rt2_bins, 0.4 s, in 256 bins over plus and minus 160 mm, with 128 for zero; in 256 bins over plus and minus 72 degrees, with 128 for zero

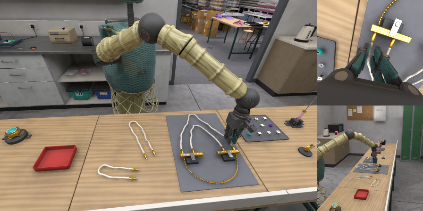R 871 182 56, 5 -3 -100, -38 -93 0, 15. Base. Camera 1123 -371 625, -69 39 -61, 47 88 2

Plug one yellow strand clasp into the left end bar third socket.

0 104 77 141 129 130 135 189 128 128 128
